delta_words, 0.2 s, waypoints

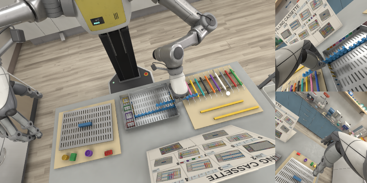R -329 326 136, 0 100 0, 21 0 -98, 104, tips 9 -10 133, 25 112 135, 7 113 135, -11 113 131. L 96 651 307, 3 100 -2, -24 3 97, 0, tips 17 -41 134, 17 -62 135, 7 -49 68, -11 -46 60. Base. Camera 721, -13 87 48, 99 15 0

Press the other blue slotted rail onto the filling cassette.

R tipaway 0 L left 55 down 1 away 15 tipaway 0t501489496i502510496m500501500r500500500 B500500500
